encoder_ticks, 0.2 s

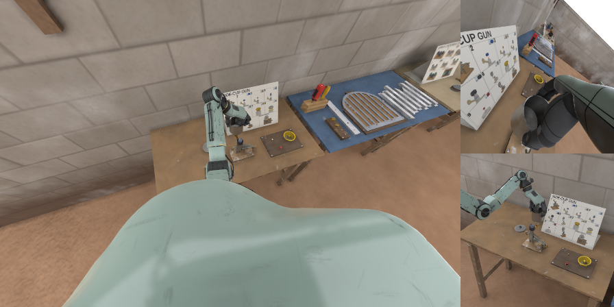R joints 15 33 81 -39 -106 72, 639 -275 244, 0 0 -100, -17 -98 0, 77, tips 19 7 149, 31 103 150, 8 103 150, -14 52 67. Torso joints 819. Base. Camera 92 -24 942, 46 -18 -87, -36 -93 0
2218,2422,2965,1608,846,2863,77,19,7,149,31,103,150,8,103,150,-14,52,67,819,0,0,2048

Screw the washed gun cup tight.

2219,2418,2972,1611,853,2848,77,18,7,149,31,104,150,8,104,150,-14,51,67,819,0,0,2048
